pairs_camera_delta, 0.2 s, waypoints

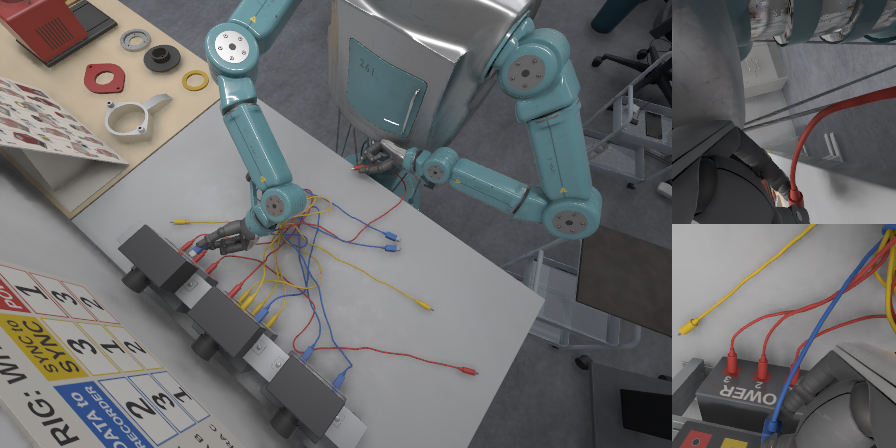R -284 46 697, -96 26 -7, 7 48 88, 3, tips 12 34 125, 17 57 127, 7 46 62. L 72 -161 891, -84 36 41, 22 91 -36, 1, tips 16 -37 124, 17 -59 125, 6 -45 63. Base. Camera 809, 4 -37 -93

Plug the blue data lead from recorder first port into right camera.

R: position x=-2 y=+2 z=-2 rotation rx=-1.6 ry=+1.6 rz=-3.7 grip=-3 thumb thumb_x=+5 thumb_y=+21 thumb_z=-7 index index_x=+2 index_y=-22 index_z=-9 middle middle_x=+0 middle_y=+0 middle_z=+0 | L: grip=-1 thumb thumb_x=+2 thumb_y=-9 thumb_z=-3 index index_x=+1 index_y=+8 index_z=-3 middle middle_x=+0 middle_y=+0 middle_z=+0 | base forward=+0 left=+0 turn_left=+0.0
